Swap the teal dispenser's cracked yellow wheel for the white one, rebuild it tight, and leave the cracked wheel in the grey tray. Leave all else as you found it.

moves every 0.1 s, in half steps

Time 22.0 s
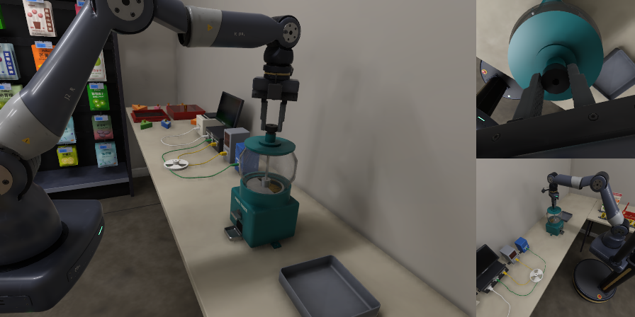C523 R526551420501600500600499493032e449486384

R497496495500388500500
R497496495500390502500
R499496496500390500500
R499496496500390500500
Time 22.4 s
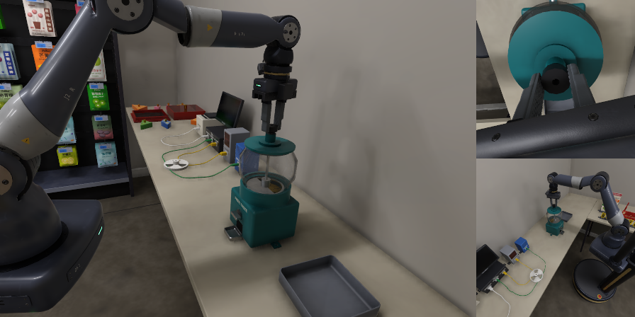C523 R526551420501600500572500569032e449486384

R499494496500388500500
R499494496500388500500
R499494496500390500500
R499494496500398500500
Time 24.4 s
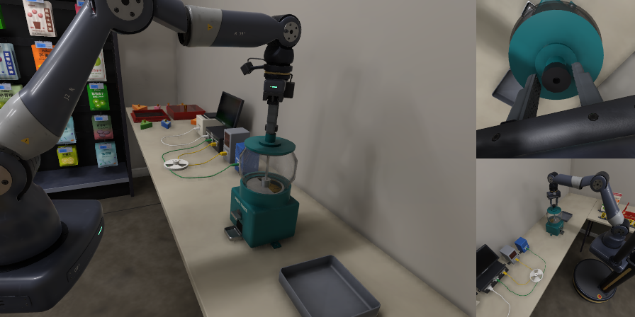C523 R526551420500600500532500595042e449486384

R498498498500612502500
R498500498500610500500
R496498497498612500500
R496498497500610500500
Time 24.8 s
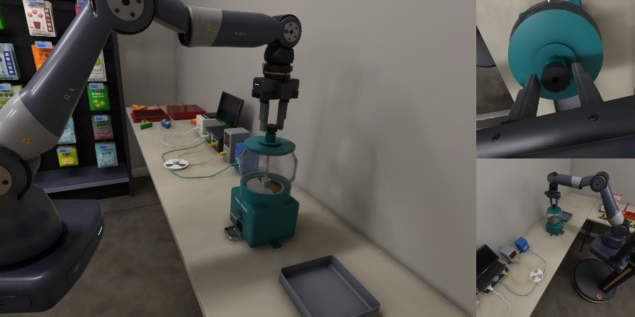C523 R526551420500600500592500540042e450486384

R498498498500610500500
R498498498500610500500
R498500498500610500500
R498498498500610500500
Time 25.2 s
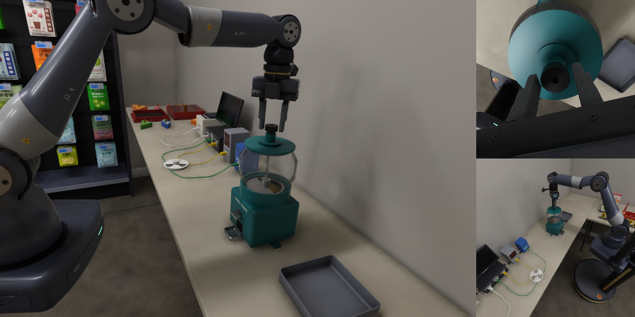C523 R526551420501600500591499459042e449486384

R498498498500610500500
R496498497500610500500
R496498497500612500500
R498498498502612500500
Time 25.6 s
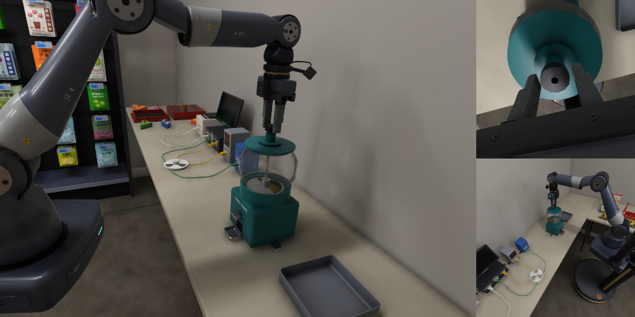C523 R526551420501600499531499405042e449486384

R498500498502612500500
R498500498500610500500
R498498498500610500500
R498498498500610500500
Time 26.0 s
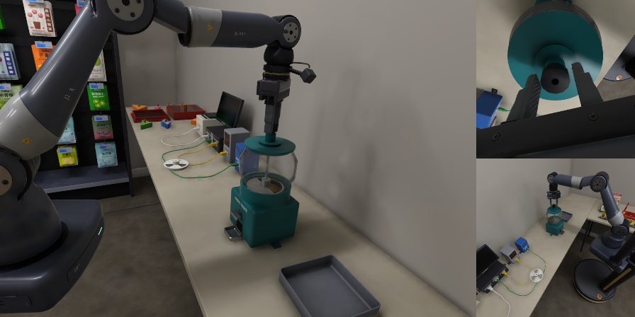C523 R526551420500600500450500414042e450486384

R498498498500610500500
R498498498500610500500
R496498497500610500500
R496498497500610500500
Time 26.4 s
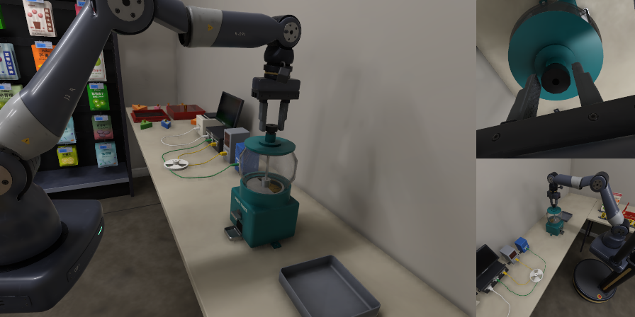C523 R526551420500600499402500479042e450486384

R498498498500610500500
R498498498500610500500
R498498498500610500500
R498498498500602500500
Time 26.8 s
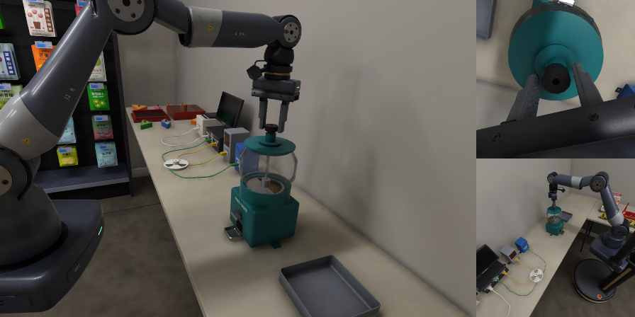C523 R526551420500600499419500558042e450487384

R498500498500564500500
hold
hold
hold
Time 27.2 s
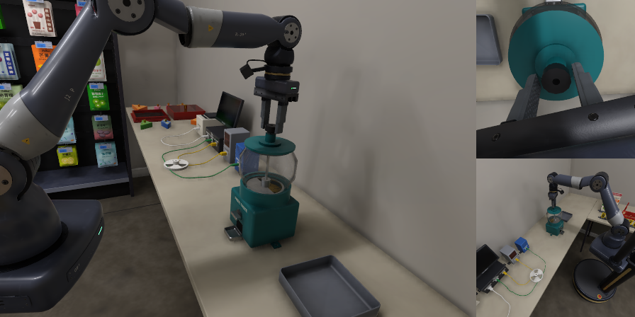C523 R526551420500600499438500579042e450487384

R496498497500454500484
R498496498502408500500
R498496498502390498500
R498496498502392498500
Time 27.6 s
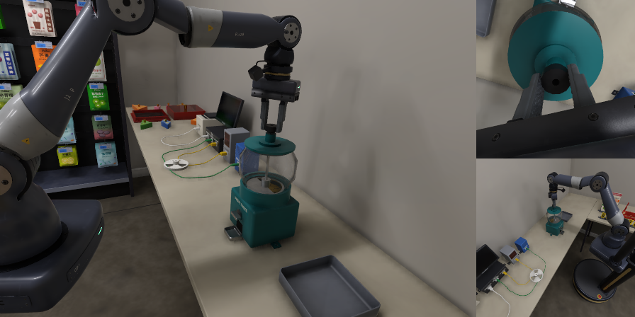C523 R526551420500600499407500535032e450486384

R498496498502388500500
R498496498500388500494
R498496498502390500500
R496496497502390500500
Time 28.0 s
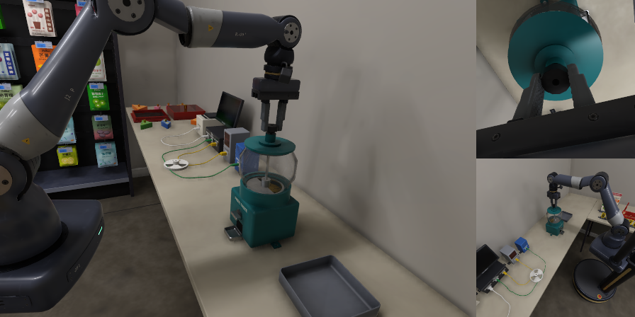C523 R526551420500600499411500455031e450487384

R496496497500388500500
R496496497502388500500
R496496497502388500500
R496496497500390500500
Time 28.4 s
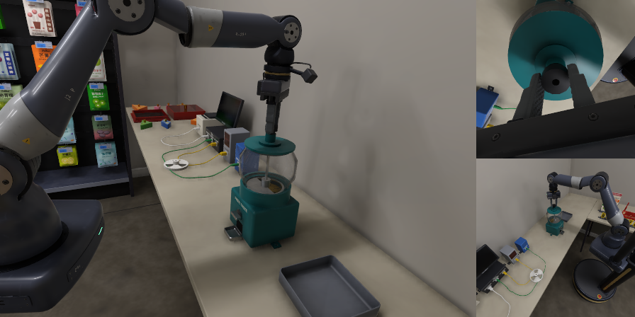C523 R527551420500600499474500404031e450487384

R496496497502388500500
R496496497502388500500
R497496495502390500500
R497494495502390500500
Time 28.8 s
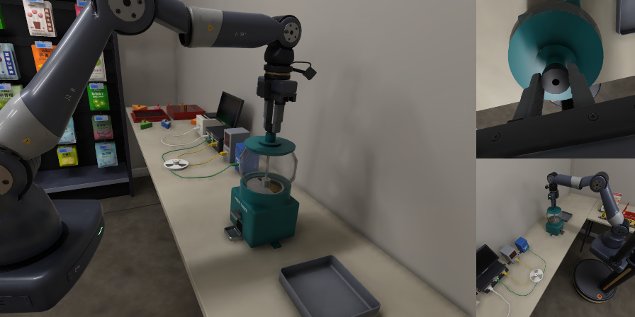C523 R527551420500600499553499415031e450487384

R497494495502388500500
R497494495502390500500
R497494495502390500500
R497494495502390500500
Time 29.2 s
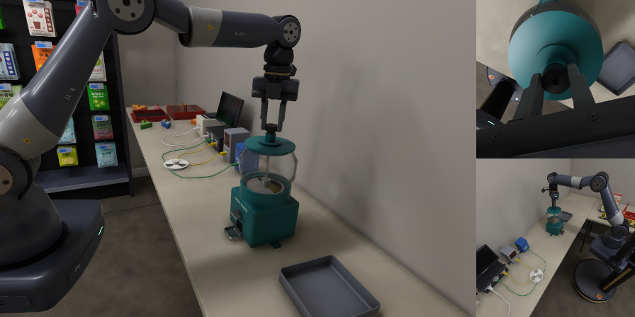C523 R526551420501600499599499483031e449486384

R497494495502390500500
R497494495500390500500
R499494496500390500500
R499494496500390500500
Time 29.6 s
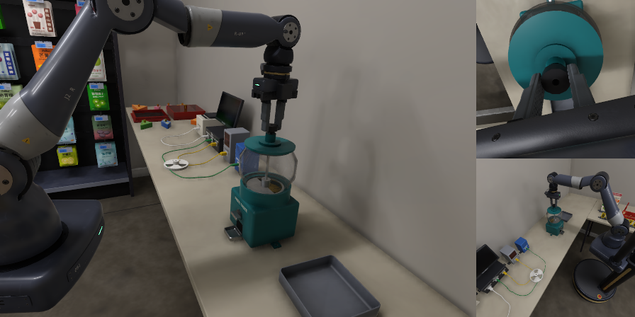C523 R526551420500600500579500562031e449486384

R499494496500390500500
R499494496500390500500
R499494496500390500500
R499494496500396500500
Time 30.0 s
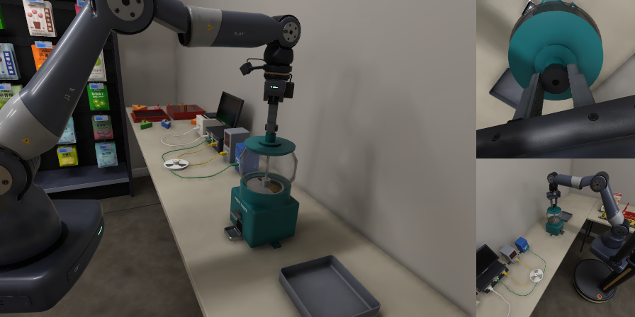C523 R526551420500600500508500600031e449486384

R499494496500436500500
R499494496500478500500
hold
hold
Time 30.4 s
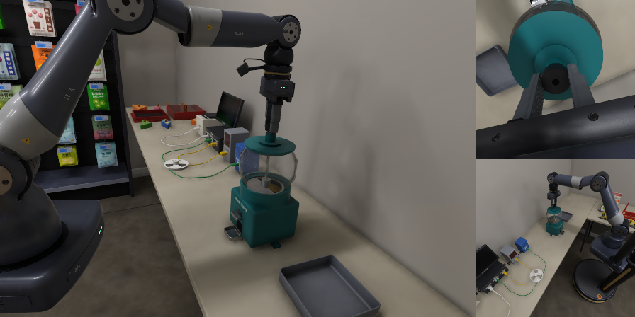C523 R526551420500600500479500598031e449486384

R498498498500500500500
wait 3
R499496496500546500511
R499494496500594500500
R499494496500610500500
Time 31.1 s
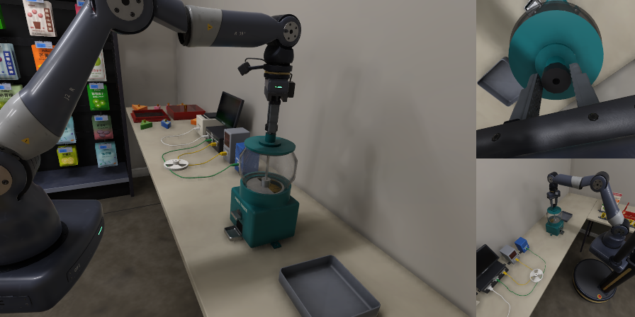C523 R526550420500600500513500599041e449486384

R498498498500610500500
R498500498500610500500
R498498498500610502500
R496498497500610502500
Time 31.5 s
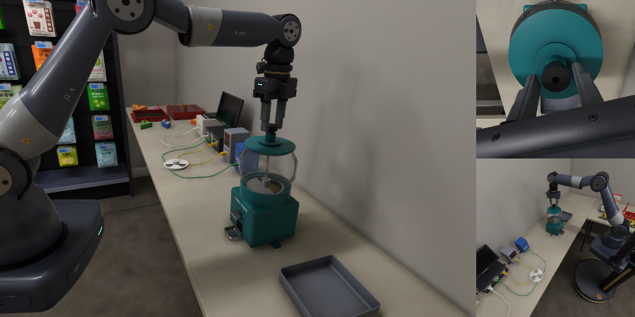C523 R526550420500600500582500557042e450487384

R498498498500610500500
R498498500500610500500
R498498498500610500500
R498500498500610500500
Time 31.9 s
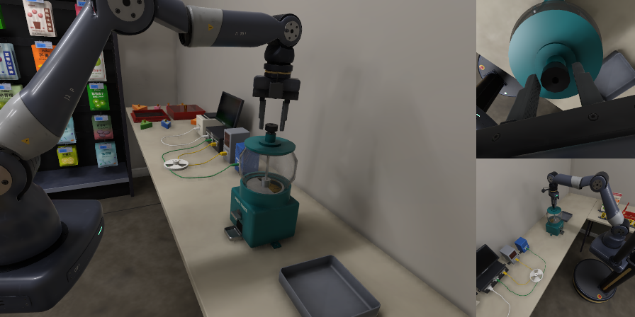C523 R526550420500600500598500478042e450487384

R496498497500610500500
R496498497500610500500
R498498498500608500500
R498498498500610500500
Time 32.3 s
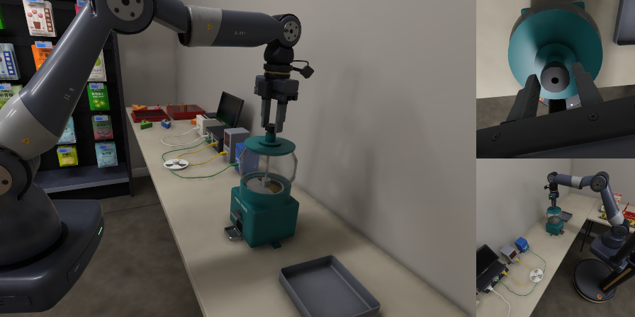C523 R526550420500600500549500413042e450486384

R498498498500610500500
R498498498500610500500
R498500498500612500500
R496500497500610500500
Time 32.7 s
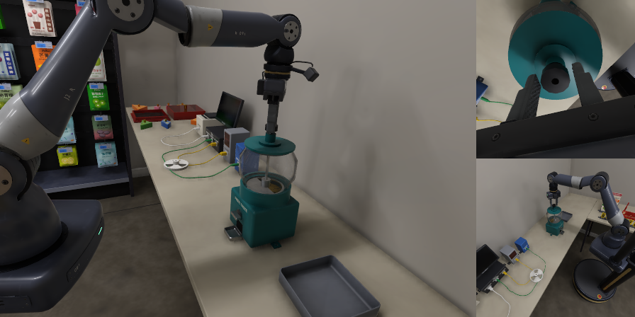C523 R526551420500600499468500405042e450486384

R496498497500608500500
R498498498500610500500
R498498498500612500500
R498498498500610500500
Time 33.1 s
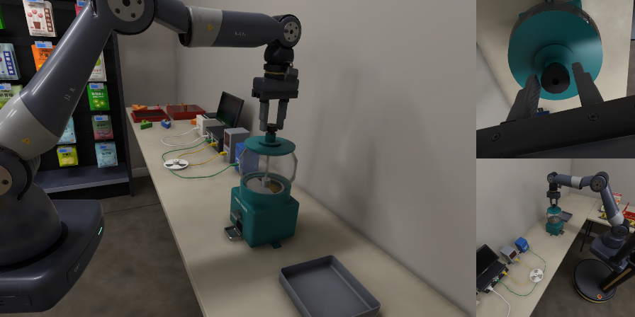C523 R526551420500600499409500459042e450487384

R498498498500610500500
R498498498500612500500
R498498498500610500500
R498498498500610500500
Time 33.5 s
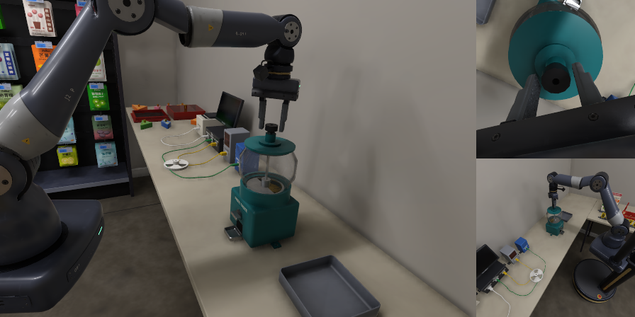C523 R526551420500600499408500540042e450487384

R498500498500602500500
R498498498500566498500
hold
R496498497500504500500
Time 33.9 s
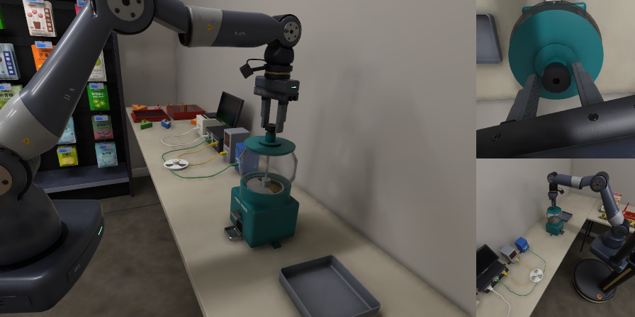C523 R526551420501600500438501579042e450486384

hold
hold
R498498498500452500483
R498498498500406500500
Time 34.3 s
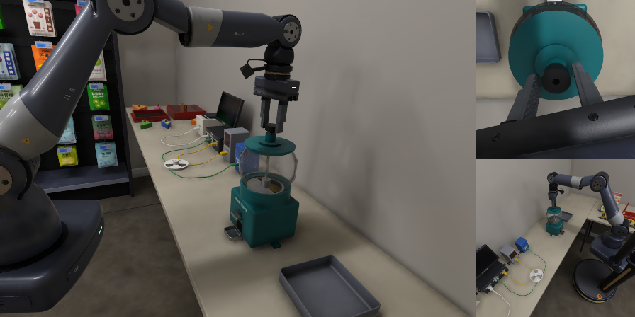C523 R526551420500600499429500570038e450487384

R498498498500390500500
R499498496502390500500
R499496496502390500500
R499496496500390500500
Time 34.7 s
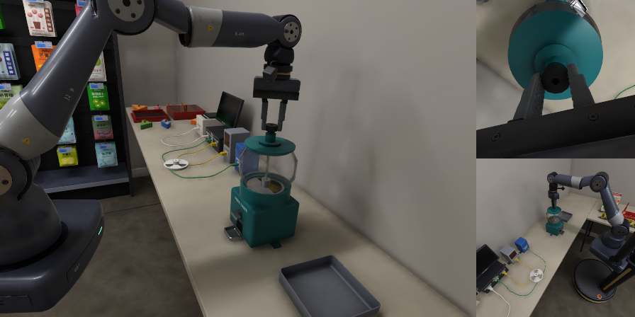C523 R526551420500600499400500494031e450487384

R498496498502390500500
R498496498502390500500
R498496498502390500500
R499496496502388500500
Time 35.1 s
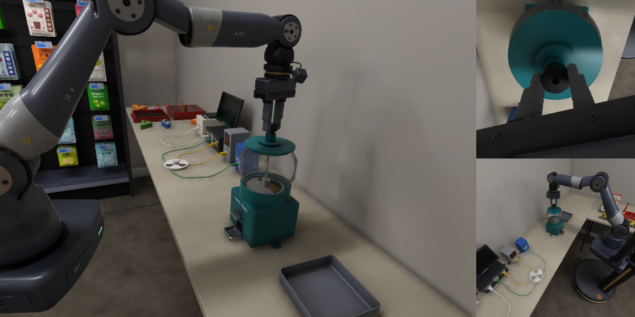C523 R526551420500600499437500422031e450487384

R499496496502390500500
R499496496502390500500
R499496496502388500500
R499496496502390500500
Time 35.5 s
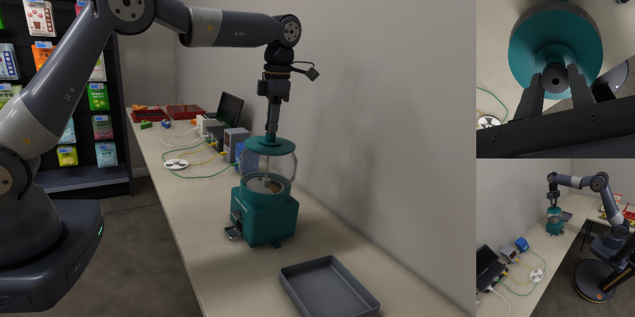C523 R526551420500600499515499401031e450487384

R498496498502390500500
R498496498502390500500
R499496496502390500500
R499496496502390500500
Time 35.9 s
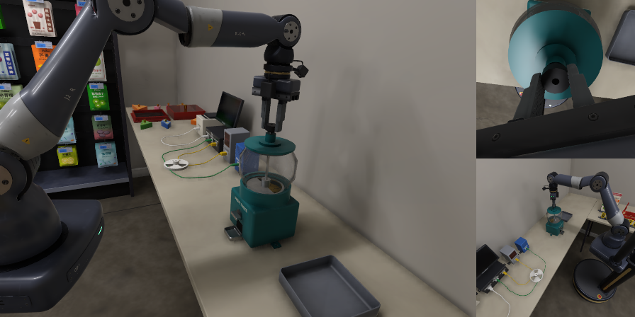C523 R526551420500600499584499445031e450487384

R499496496502390500500
R499496496502388500500
R499494496502388500500
R499494496502390500500
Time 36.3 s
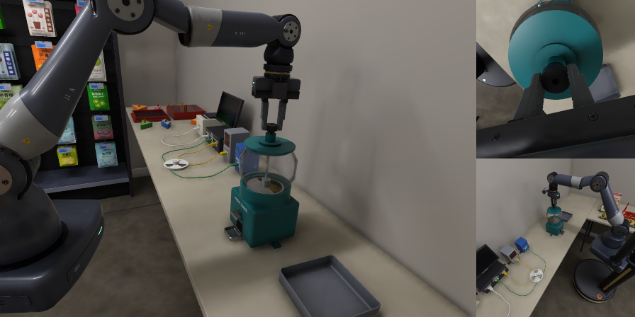C523 R526551420501600499597500524031e450486384

R499494496502390500500
R499494496500390500500
R499494496500388500500
R496496497500388500500
